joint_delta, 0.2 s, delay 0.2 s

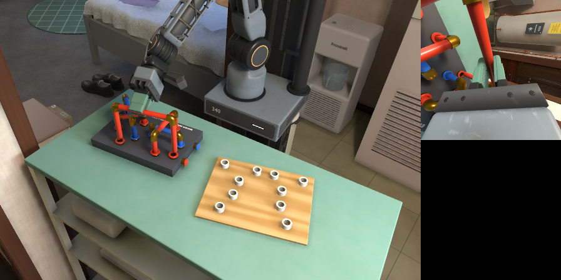R joints 21 7 127 -74 -31 143, 540 -81 1036, 84 21 -50, 49 11 87, 14. Torso joints 468. Base. Camera 1107 490 1623, -64 -39 -66, -54 84 3

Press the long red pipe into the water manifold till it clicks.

R503504500499500498486 B500500500
